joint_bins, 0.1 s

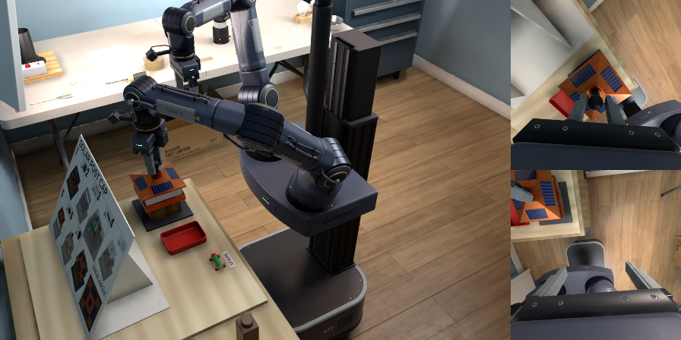R joints -23 1 10 96 -17 94 33, 329 -147 265, 0 0 -100, 0 -100 0, 110. L joints -6 46 47 69 -45 93 -171, 496 12 174, 0 0 -100, -68 -73 0, 34. Torso joints 419. Base. Camera 731 1054 978, -36 -69 -62, -88 47 -1

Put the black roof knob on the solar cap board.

128 128 128 128 128 128 128 255 128 129 129 128 127 129 126 62 128 128 128 128
